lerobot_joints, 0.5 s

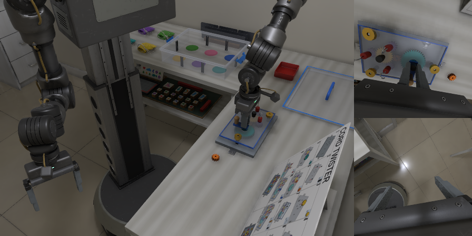R joints -12 -2 23 127 7 -99 -29, 334 -402 95, 23 -13 -97, -1 -99 13, 110. L joints 78 33 -123 104 -53 -19 -2, 424 255 65, 0 0 -100, 34 -94 0, 15. Torso joints 868. Base. Camera 954 -413 789, -63 44 -64, 60 80 -4
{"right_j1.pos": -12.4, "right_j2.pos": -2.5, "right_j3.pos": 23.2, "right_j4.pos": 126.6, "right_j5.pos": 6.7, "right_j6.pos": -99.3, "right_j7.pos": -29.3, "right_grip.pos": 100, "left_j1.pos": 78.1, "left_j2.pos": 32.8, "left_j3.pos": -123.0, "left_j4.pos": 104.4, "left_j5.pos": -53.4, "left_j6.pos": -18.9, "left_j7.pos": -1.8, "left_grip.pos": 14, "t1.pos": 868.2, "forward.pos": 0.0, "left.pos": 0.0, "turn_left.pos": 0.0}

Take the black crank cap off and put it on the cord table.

{"right_j1.pos": -12.3, "right_j2.pos": -2.6, "right_j3.pos": 23.3, "right_j4.pos": 126.6, "right_j5.pos": 6.8, "right_j6.pos": -99.3, "right_j7.pos": -29.5, "right_grip.pos": 100, "left_j1.pos": 80.9, "left_j2.pos": 33.7, "left_j3.pos": -122.1, "left_j4.pos": 107.7, "left_j5.pos": -56.1, "left_j6.pos": -17.9, "left_j7.pos": 0.7, "left_grip.pos": 0, "t1.pos": 868.6, "forward.pos": 0.0, "left.pos": 0.0, "turn_left.pos": 0.0}
